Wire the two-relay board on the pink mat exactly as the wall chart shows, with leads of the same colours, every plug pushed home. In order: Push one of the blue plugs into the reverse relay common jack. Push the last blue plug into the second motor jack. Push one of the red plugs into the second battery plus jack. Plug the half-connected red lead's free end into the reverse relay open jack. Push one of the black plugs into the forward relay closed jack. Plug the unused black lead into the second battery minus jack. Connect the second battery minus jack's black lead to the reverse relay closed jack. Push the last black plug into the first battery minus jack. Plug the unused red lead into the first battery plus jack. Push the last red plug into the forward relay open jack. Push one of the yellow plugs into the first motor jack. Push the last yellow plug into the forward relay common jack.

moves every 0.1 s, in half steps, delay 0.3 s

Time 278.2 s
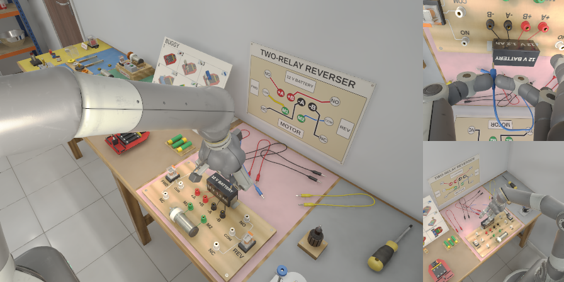C541 R507641368520596521432498573002t500487658i530595676m500512661r470595676e425534295

R498540445506500495500
R496554472503500499500
R497550491503500499500
R499532497
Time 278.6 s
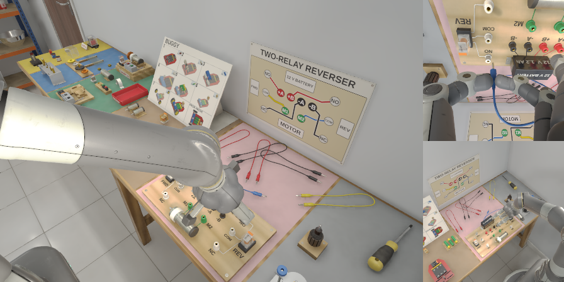C541 R506646351526592529432497573002t500487658i530595676m500512661r470595676e411532296

R498514499
hold
hold
hold
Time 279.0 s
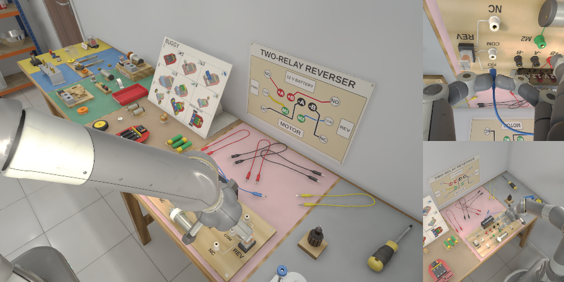C541 R506654350527592530432496573002t500487658i530595676m500512661r470595676e416532294

Ri500511494r500511494
hold
Ri500511494r500511494
Ri500511493r500511493
Ri500510493r500510493
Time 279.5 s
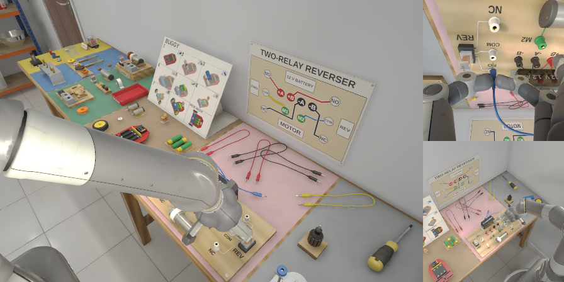C541 R506654349527592530432496573002t500487658i530602672m500512661r470603672e416532294

Ri500510493r500510493
Ri500510492r500510493
Ri500508494r500507494
hold
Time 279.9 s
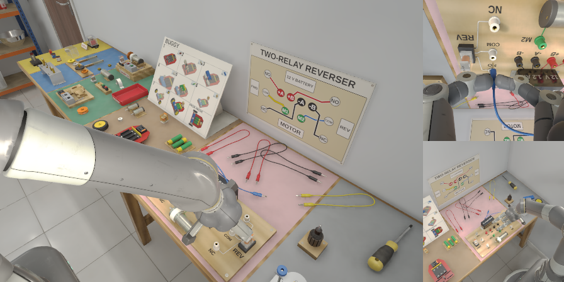C541 R506654349526592530432496573002t500487658i530615665m500512661r470615664e416532294

hold
R502506501
R502512501
R502516501
